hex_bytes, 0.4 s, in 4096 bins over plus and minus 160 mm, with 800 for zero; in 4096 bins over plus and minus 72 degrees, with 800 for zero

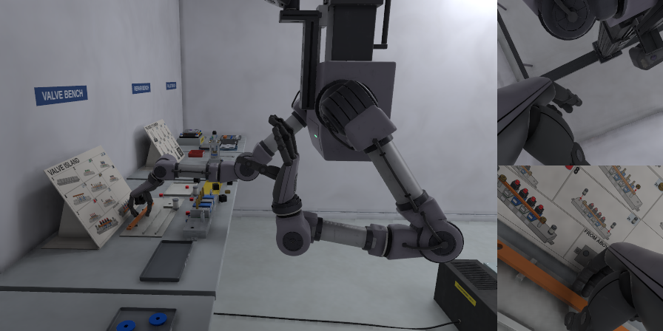R -415 519 1299, 0 100 0, -100 0 5, 29, tips 15 25 124, 22 69 126, 5 69 125, -11 41 66, -27 37 59. L 22 131 752, -76 -62 20, -60 78 15, 96, tips 15 12 123, 26 -105 124, 5 -106 125, -16 -106 122, -40 -102 103. Base. Camera 545, 0 24 97, 100 -1 0

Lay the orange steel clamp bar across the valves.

800800800800800800CFD80084A8007F27A17FA8007D4800800800800800800800800800800800800800000800800800800800800800800800800800800800800800800800800
